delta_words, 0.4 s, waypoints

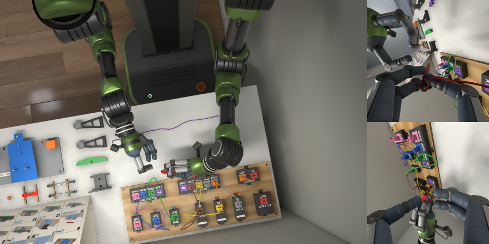R -99 1270 -42, 48 63 -61, 6 67 74, 20, tips 0 -19 129, 12 18 130, -12 18 131. L -48 1275 -74, -93 30 -21, 36 87 -35, 0, tips 0 3 127, 12 -12 135, -12 2 126. Base. Camera 1401, 0 100 8, 100 0 0

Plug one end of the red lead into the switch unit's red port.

R right 31 down 12 near 27 tipaway 1 tipleft 1 close 1t500500500i500500500m500500500 L down 1t500491494i500518489m500503499 B500500500
